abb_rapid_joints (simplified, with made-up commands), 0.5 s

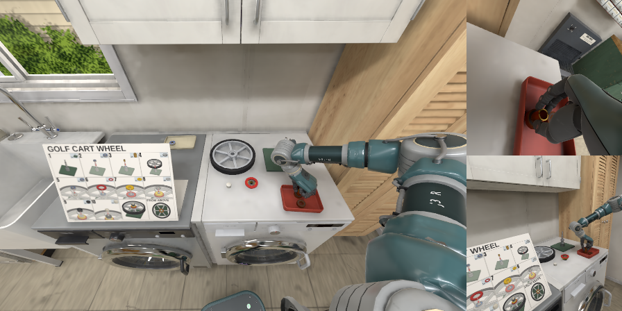R joints 92 64 -119 104 -102 102 -8, 397 -390 887, -1 -2 -100, -64 -77 3, 15, tips 15 31 125, 24 60 126, 6 61 125, -10 40 66, -21 39 60. Torso joints 728. Base. Camera 131 -27 1452, 68 -19 -71, -27 -96 0
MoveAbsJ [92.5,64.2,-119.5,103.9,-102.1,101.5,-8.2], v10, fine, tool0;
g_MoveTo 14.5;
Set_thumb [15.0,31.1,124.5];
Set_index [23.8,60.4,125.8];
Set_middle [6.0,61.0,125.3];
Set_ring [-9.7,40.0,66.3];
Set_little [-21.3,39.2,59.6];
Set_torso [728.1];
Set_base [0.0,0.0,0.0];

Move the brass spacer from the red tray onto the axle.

MoveAbsJ [97.4,65.5,-119.3,105.9,-100.3,105.5,-9.7], v80, fine, tool0;
g_MoveTo 0.0;
Set_thumb [16.0,41.2,121.8];
Set_index [22.9,56.6,124.2];
Set_middle [6.0,58.2,124.0];
Set_ring [-9.7,39.9,60.5];
Set_little [-20.6,39.8,54.9];
Set_base [0.1,0.2,0.0];
